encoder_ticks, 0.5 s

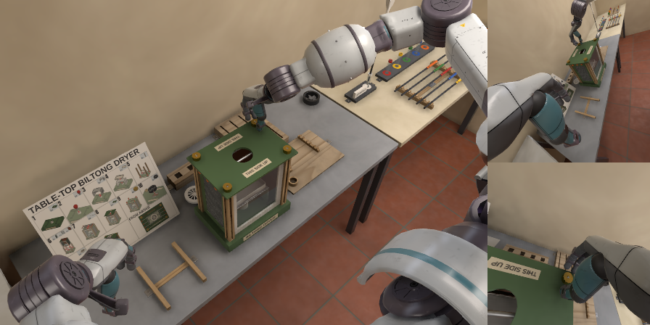R joints 109 34 -118 100 56 -65 94, 753 -115 298, -1 0 -100, 97 -26 -1, 40, tips 21 27 153, 33 87 155, 9 87 155. L joints 55 105 -50 114 122 -54 -41, 457 520 439, 0 0 -100, -70 71 0, 77, tips 21 -9 154, 30 -106 155, 6 -107 154. Torso joints 564. Base. Camera 11 572 1241, 50 -43 -75, -65 -76 0
3289,2435,711,3187,2684,1306,3121,40,21,27,153,33,87,155,9,87,155,2670,3238,1481,3349,3432,1434,1579,77,21,-9,154,30,-106,155,6,-107,154,564,0,0,2048

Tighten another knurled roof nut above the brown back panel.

3304,2435,705,3191,2694,1306,3120,36,21,30,153,33,86,155,10,86,155,2671,3239,1482,3350,3433,1434,1579,77,21,-9,154,30,-106,155,6,-107,154,563,0,0,2048
